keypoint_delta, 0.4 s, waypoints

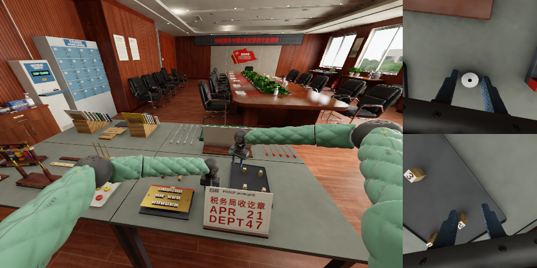R 236 625 714, 0 100 0, -77 0 64, 40. L 51 716 561, 0 100 0, -96 0 27, 40. Camera 731, 0 49 87, 100 0 0

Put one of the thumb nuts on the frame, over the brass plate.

R500500500 L500499500539499490462499511
